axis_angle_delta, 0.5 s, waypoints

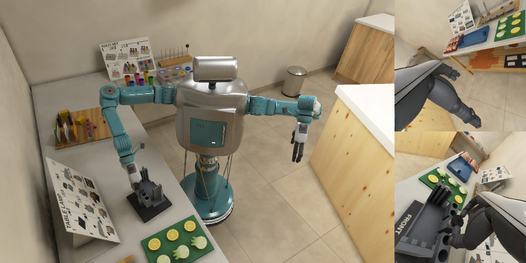R 543 -261 156, -2 0 -100, 82 57 -1, 15, tips 18 26 107, 17 66 108, 6 45 63. L 309 420 302, 0 0 -100, -100 0 0, 96, tips 15 12 123, 21 -106 124, 4 -106 125. Base. Camera 1208 108 1129, -74 -12 -66, -18 98 3

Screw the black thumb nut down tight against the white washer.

right position: 1.5 0.0 0.5; rotation: -0.79 -0.62 -0.04 0.5; gripper: 4.5; thumb: -0.3 -2.2 1.7; index: -0.2 2.1 1.8; middle: 0.0 -0.1 1.0
left position: 0.0 0.0 0.0
base: 0.0 0.0 0.0
